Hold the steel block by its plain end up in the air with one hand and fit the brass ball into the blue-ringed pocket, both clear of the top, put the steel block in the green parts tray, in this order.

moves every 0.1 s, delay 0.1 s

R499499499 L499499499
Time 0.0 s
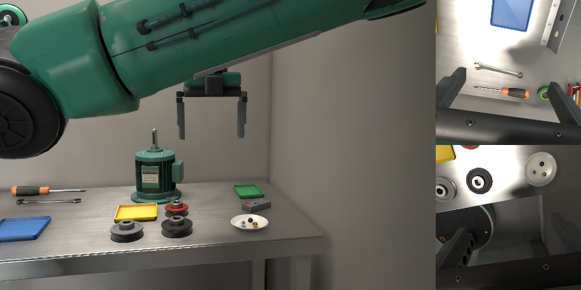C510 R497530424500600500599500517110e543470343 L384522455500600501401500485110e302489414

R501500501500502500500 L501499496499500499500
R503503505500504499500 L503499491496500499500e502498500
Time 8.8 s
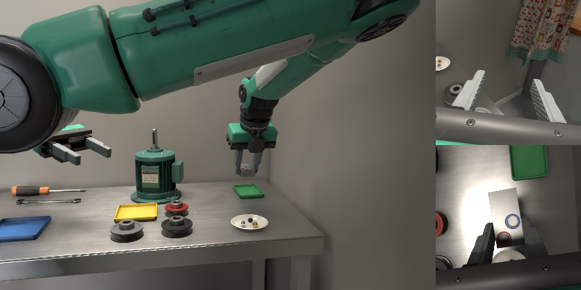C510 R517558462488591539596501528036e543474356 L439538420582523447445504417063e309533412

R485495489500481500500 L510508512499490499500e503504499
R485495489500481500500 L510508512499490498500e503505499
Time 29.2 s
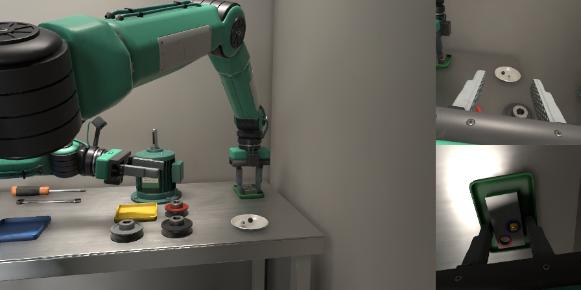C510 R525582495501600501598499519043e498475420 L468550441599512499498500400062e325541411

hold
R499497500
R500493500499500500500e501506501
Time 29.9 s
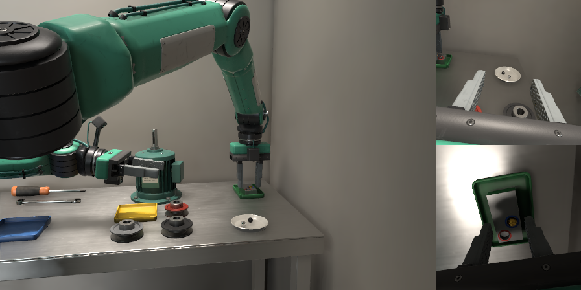C510 R525577495500600500598500519053e501473417 L468550441599512498498500400062e326541411

R493455483e521478475
R491457479e524481471
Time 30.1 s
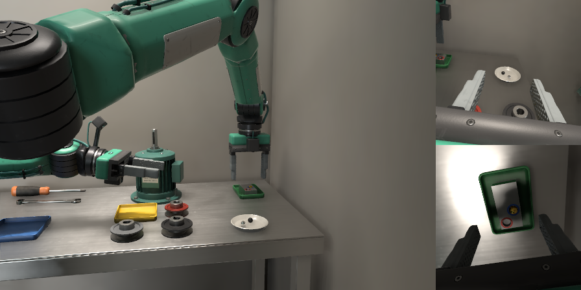C510 R524569493500600500598500519080e505468413 L468550441599512498498500400062e326541410

R492467481e520489476
R495479487e514497485
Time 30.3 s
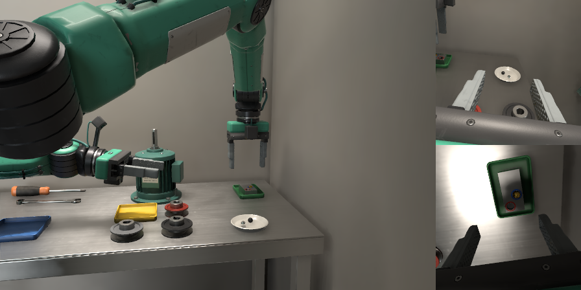C510 R522560489500600501598500519080e510462405 L468550441599512498498500400062e326541410

R497490493e507502495
Re501503501
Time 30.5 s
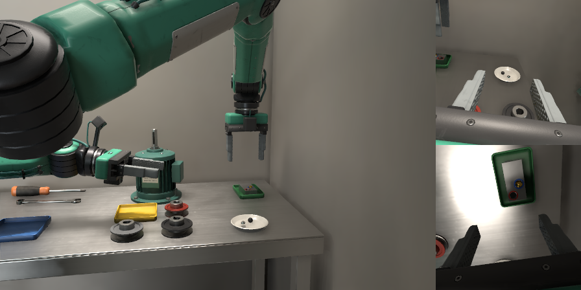C510 R521556486500600501598500519080e513461401 L468550441599512498498500400062e326541411

hold
hold
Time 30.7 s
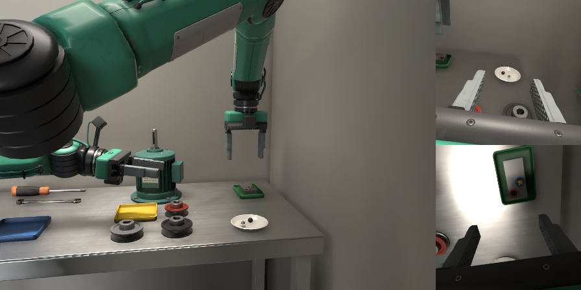C510 R521555486500600500598500519080e514461400 L468550441599512498498500400062e326541410

hold
hold
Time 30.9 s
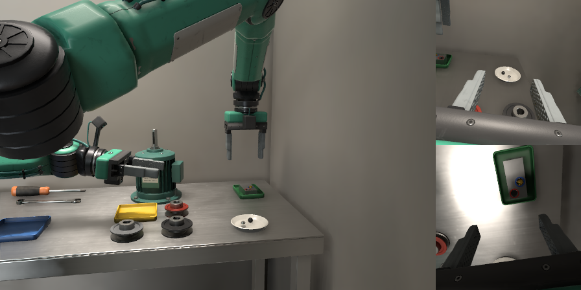C510 R521555486500600500598500519080e514461400 L468550441599512498498500400062e326541411

hold
hold
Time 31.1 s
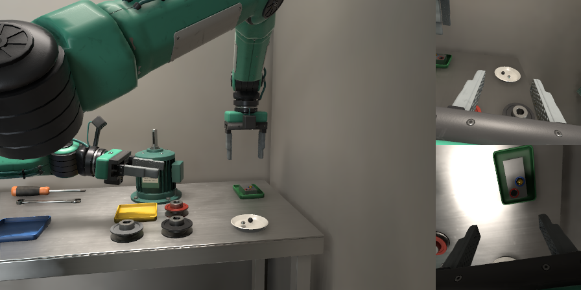C510 R521555486500600500598500519080e514461400 L468550441599512498498500400062e326541411

R499498499
hold
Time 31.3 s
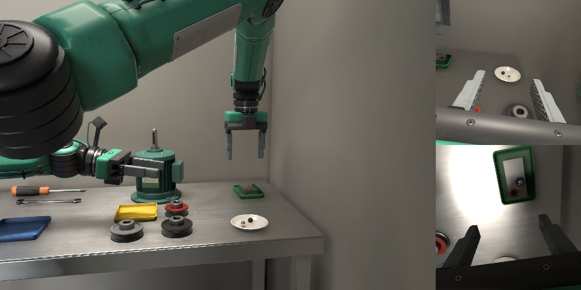C510 R521555486500600500598500519080e514461400 L468550441599512498498500400062e326541411

hold
hold
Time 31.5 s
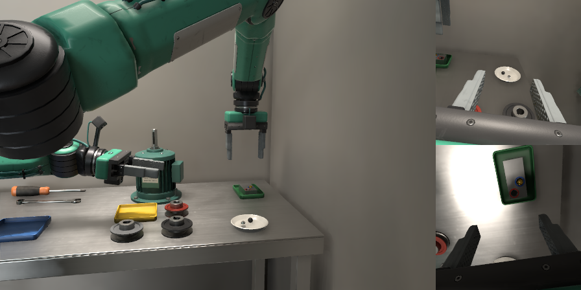C510 R521555486500600500598500519080e514461400 L468550441599512499498500400062e326541411

done
